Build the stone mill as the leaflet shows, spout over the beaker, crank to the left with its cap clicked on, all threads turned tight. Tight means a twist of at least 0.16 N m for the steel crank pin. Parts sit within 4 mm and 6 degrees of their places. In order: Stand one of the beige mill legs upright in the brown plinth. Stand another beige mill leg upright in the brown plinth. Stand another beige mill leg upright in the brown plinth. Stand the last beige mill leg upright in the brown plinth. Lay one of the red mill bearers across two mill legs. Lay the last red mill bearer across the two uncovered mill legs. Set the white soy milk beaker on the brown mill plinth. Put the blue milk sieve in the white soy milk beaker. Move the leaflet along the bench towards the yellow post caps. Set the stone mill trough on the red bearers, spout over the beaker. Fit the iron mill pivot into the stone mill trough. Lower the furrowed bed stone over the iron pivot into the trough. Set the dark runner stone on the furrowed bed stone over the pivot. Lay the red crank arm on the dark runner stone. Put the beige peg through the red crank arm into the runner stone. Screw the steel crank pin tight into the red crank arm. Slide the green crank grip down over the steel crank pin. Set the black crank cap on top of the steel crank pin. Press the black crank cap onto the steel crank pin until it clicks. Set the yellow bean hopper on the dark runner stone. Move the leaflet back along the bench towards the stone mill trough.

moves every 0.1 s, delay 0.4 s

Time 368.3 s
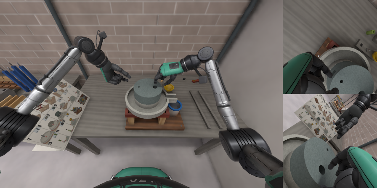C547 R524584348480594526402480498023t515520624i515573625m506543574r490540566l479539559e581587274 L481576348586550495545419461013t515473624i515432625m507457574r490459565l478461559e402568281 E500542

R500500500
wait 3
Rt500496501i501506501m500500505
Rt500486502i502514502m499506525
Rt500475501i505525501m498530545
Rt500473498i505523499m499554545
Rt500481497i504516497m501551526
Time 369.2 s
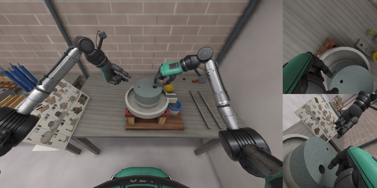C547 R524584348480594526402480498023t515520624i515573625m506543574r490540566l479539559e581587274 L481576348586550495545419461013t515473624i515432625m507457574r490460566l478461559e402568281 E500542

Ri504509498m502537507
Rt500496499m502517500
hold
L498497500501501500500
L493488499504506500500
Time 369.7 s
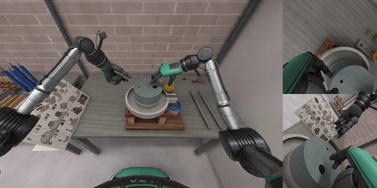C547 R524584348480594526402480498081t515494625i520600626m505580624r490540566l479539559e581587274 L481576348586550495545419461013t515473624i515432625m507457574r490460566l478461559e402568281 E500542

L487478498508510499500
L483475497511512499500
L482477496512512500500
L482480496511512500500
L482481497512511501500
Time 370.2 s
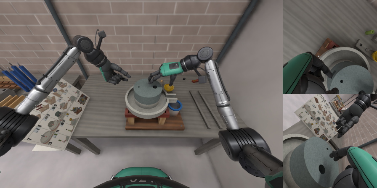C547 R524584348480594526402480498096t515488623i523606624m507606626r490540566l479539559e581587274 L480575348586550495544420460013t515473624i515432625m507457574r490460566l478461559e401568281 E500542

L481483497512511501500
L480484496513512502500
L479486495513512503500
L479487495513511503500
L480488495512510504500
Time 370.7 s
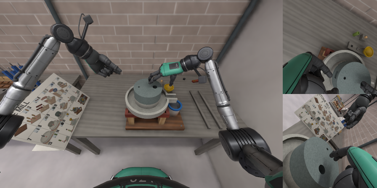C547 R524584348480594526402480498096t515488623i523606624m507606626r490540566l479539559e581587274 L472564347585551486533429438013t515473624i515432625m507457574r490460566l478461559e395565277 E500542

L480490496512509504500
L480490496513509505500
L480491495513510505500
L480492494512510506500
L480493495512509507500
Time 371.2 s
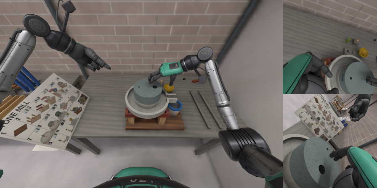C547 R524584348480594526402480498096t515488623i523606624m507606626r490540566l479539559e581587274 L462557345579558483521447418013t515473624i515432625m507457574r490460566l478461559e389562271 E500542

L480494494513509508500
L480495494513509508500e487492482
L480496494512509508500
L480496494512508508500
L481497494512508509500
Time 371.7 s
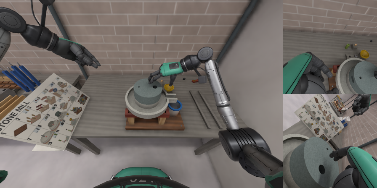C547 R524584348480594526402480498096t515488623i523606624m507606626r490540566l479539559e581587274 L450553342569570485510470405013t515473624i515432625m507457574r490460566l478461559e383560264 E500542

L482497494511508510500
L483497494511508510500
L483498494511508510500
L482499494511508511500
L482500494511508511500
